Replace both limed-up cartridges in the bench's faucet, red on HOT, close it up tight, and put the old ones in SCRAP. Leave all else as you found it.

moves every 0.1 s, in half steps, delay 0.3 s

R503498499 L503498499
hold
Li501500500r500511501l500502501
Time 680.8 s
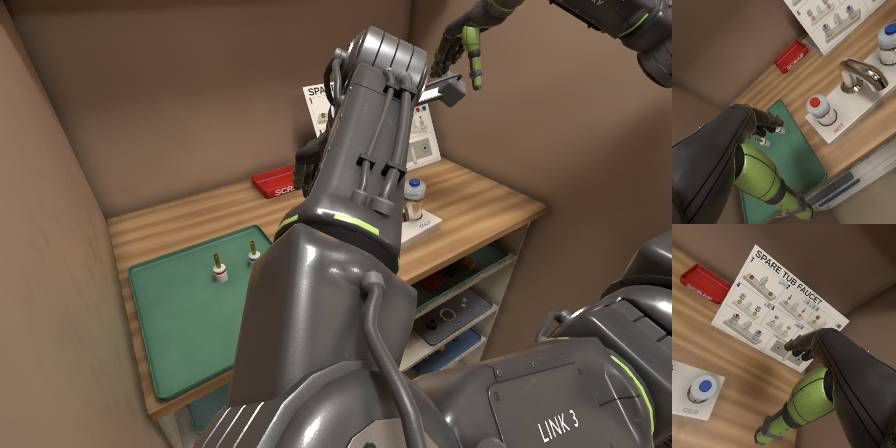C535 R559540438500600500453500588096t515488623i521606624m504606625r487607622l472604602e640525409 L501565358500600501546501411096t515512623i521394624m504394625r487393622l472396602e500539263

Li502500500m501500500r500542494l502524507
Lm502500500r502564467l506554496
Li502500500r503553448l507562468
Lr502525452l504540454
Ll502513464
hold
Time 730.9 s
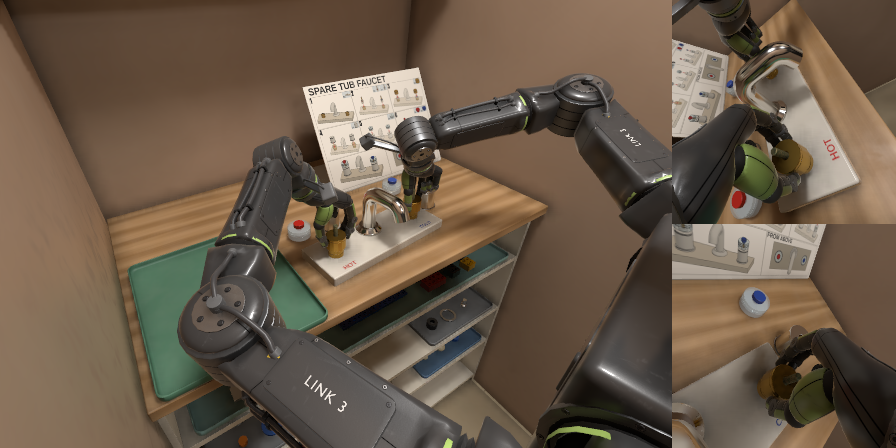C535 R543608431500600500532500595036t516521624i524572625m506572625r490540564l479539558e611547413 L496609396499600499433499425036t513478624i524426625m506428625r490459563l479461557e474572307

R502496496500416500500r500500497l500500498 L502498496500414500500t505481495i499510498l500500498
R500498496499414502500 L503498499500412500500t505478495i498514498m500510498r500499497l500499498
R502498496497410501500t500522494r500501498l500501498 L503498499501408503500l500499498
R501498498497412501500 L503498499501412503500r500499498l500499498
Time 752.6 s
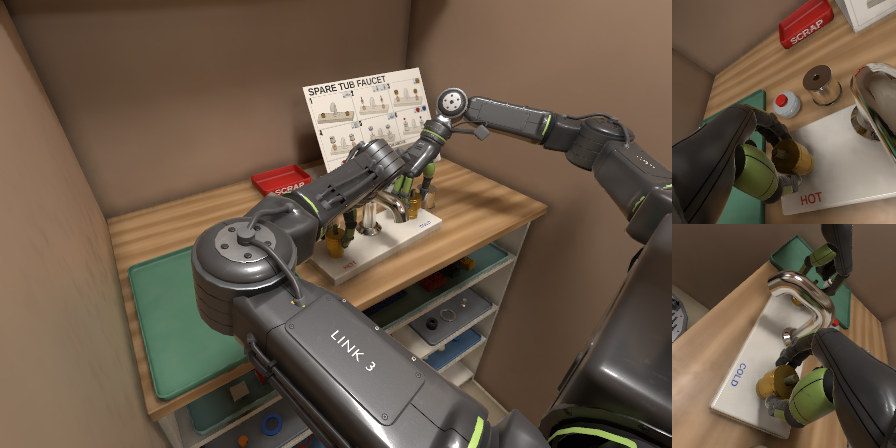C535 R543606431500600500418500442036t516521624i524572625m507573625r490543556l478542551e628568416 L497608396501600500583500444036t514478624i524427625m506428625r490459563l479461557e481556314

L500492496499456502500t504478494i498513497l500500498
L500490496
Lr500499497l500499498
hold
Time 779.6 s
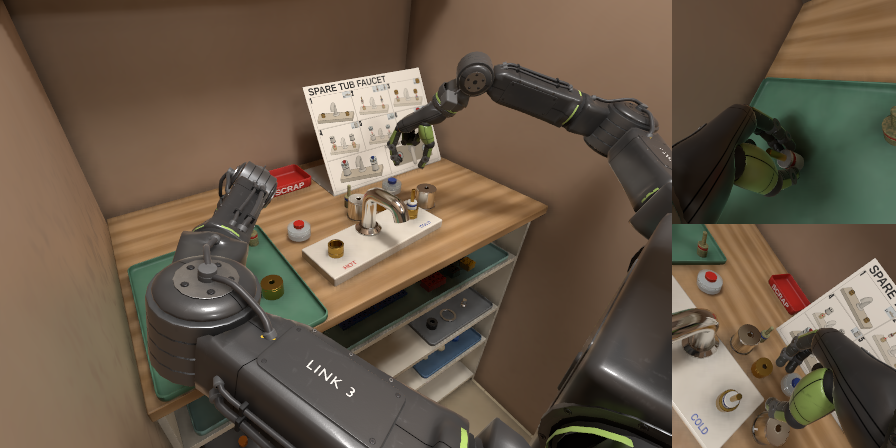C535 R541585440500600500412500548040t515519624i524574625m506575625r490541566l478539559e634560414 L439617382500600500600500491019t515472625i524439626m506437625r490459565l479461559e471560303

L499472497i499507498m499506498r500500497l501499497
L502448496t501489497
L502422496m500507498r500500497e509460500
L513414500r500499497l500500498e514454503
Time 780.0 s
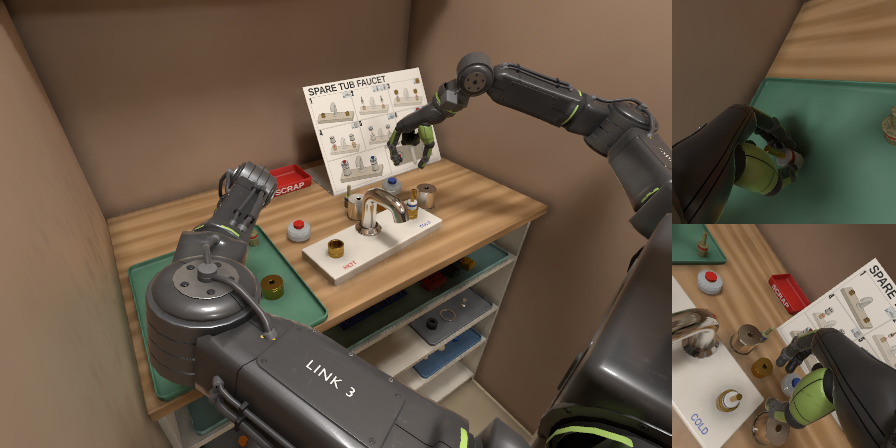C535 R541585440500600500412500548040t515519624i524574625m506575625r490541566l478539559e634560414 L439617382500600500600500491016t515468624i524438625m506436625r490459563l479461557e471560303

L539424507t501488496l500500498
L565446513r500499497l500500498
L583472518t502487496l500499498
L594488519m500507497r500499498
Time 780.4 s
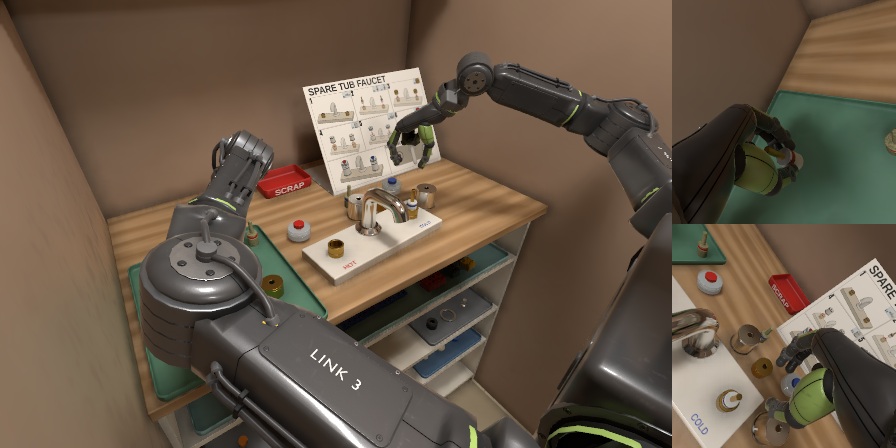C535 R541585440500600500412500548040t515519624i524574625m506575625r490541566l478539559e634560414 L440602382500600500600500491016t515468624i524438625m506436625r490459560l479460554e473552302

L596492520e530486533
L597490520
L596490520
L596492520500500500500
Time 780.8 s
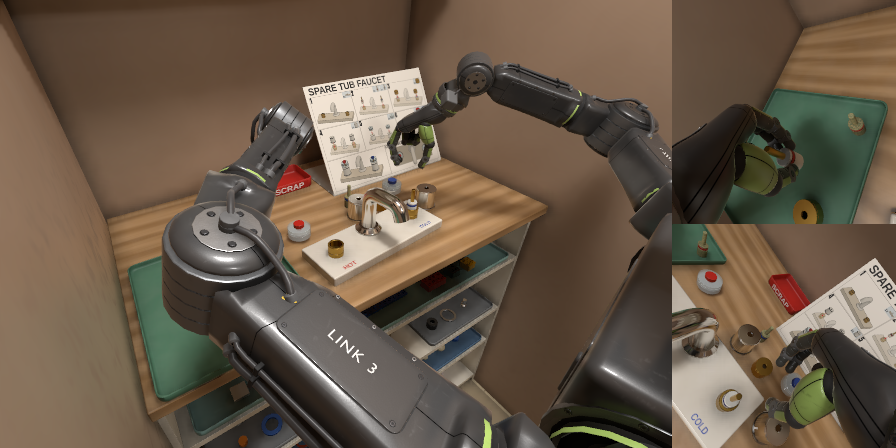C535 R541585440500600500412500548040t515519624i524574625m506575625r490541566l478539559e634560414 L457595386500600500600500491016t515468624i524438625m506436625r490458557l479459551e477548307

L596492520
L593500520e549494541
L583516518
L560528510
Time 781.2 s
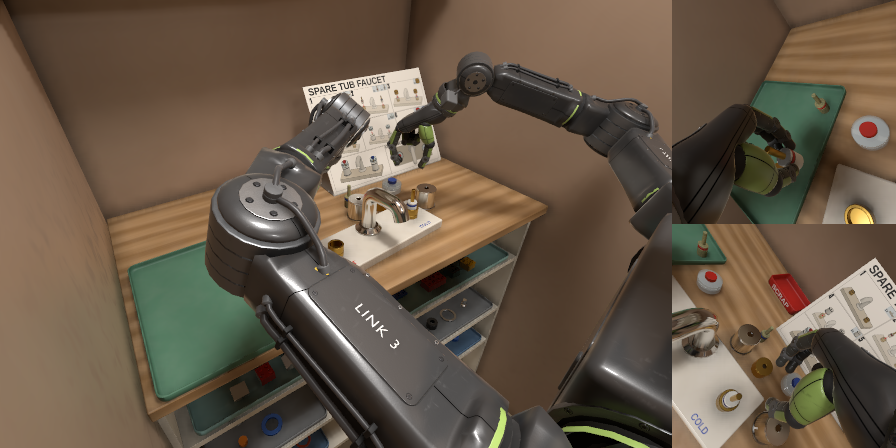C535 R541585440500600500412500548040t515519624i524574625m506575625r490541566l478539559e634560414 L478593392500600500600500491015t516468624i524438625m507437625r490458556l479459551e485545314

L529536504
L505530498e499526511
hold
hold
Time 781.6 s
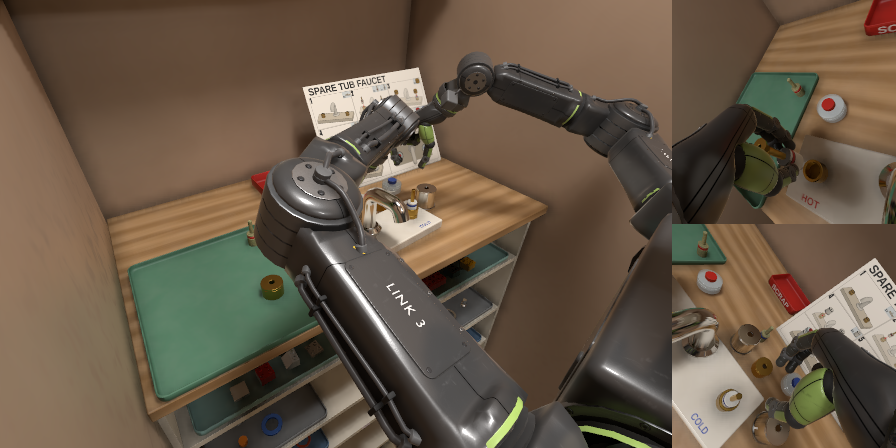C535 R541585440500600500412500548040t515519624i524574625m506575625r490541566l478539559e634560414 L496596396500600500600500491015t516468624i524438625m507437625r490458556l479459551e494546322

hold
hold
L502506496499500506500
L504516497499500511500e508518511
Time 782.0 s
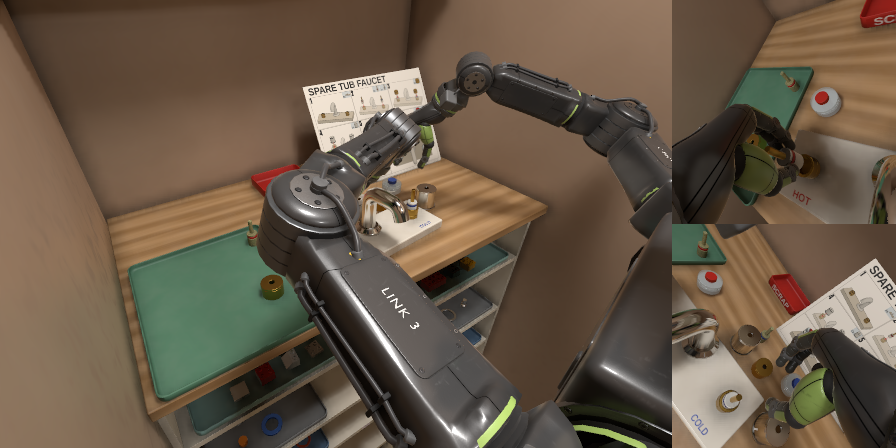C535 R541585440500600500412500548040t515519624i524574625m506575625r490541566l478539559e634560414 L497601396500600500600500491015t516468624i524438625m507437625r490458556l479459551e493549323

L504518497500500509500e503526511
L502518496e499524506
L502518496
L499518497
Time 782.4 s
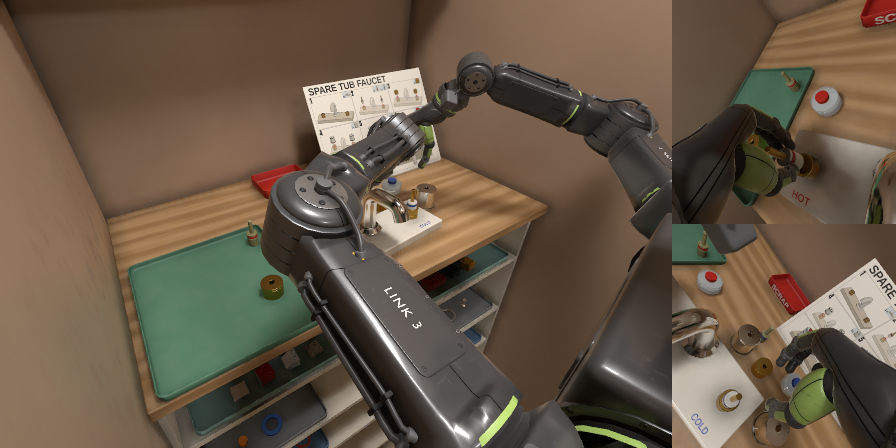C535 R541585440500600500412500548040t515519624i524574625m506575625r490541566l478539559e634560414 L497602396496600500600504491015t516468624i524438625m507437625r490458556l479459551e494551324

L501518498t500488497r499499499l500499500
L499516497
L499508497
hold
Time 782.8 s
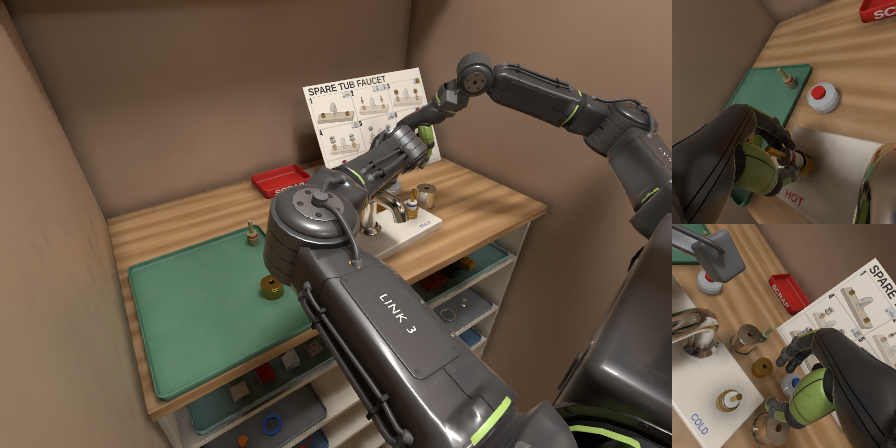C535 R541585440500600500412500548040t515519624i524574625m506575625r490541566l478539559e634560414 L498607396495600499599505491015t516468624i524438625m507437625r490458556l479459551e493555325

hold
R499498497500498500500t500493500i500506500m500506500 Lt501490497i499504499m499505498
Rt500492500i500508500m500508500 L500498496500498500500t500497499i500501499m500502499
R501496498 Lt500501500i500499500m500499500
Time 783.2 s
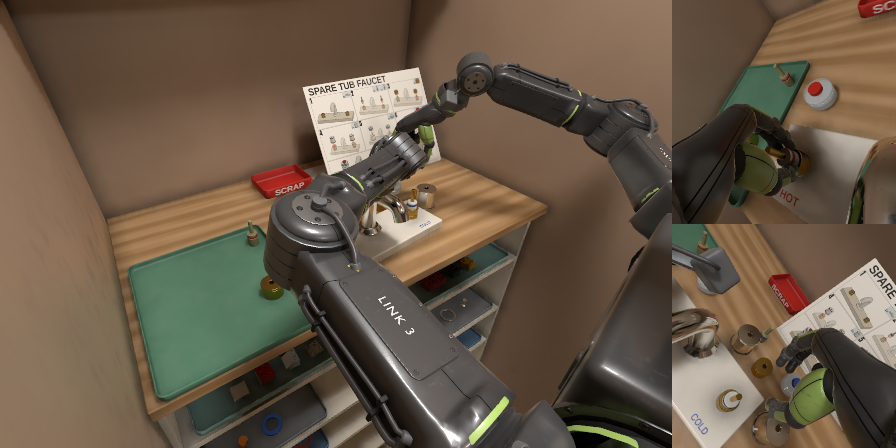C535 R541585440500600500412500548040t515519624i524574625m506575625r490541566l478539559e634560414 L498609396494600500599505491016t515469624i524439625m507437625r489457556l478458551e493556325

R501496498 L501492498500502500500t500503500i500497500m501497500
R496502500 L501476498t500505500i500495500m500495500
R489512503502498501500 L498458495t500517500i501482500m500482500r500502504l501502503
R481522511502492501500e485500503 L490436488500498500500t500518500i500481500r500501504l500501503
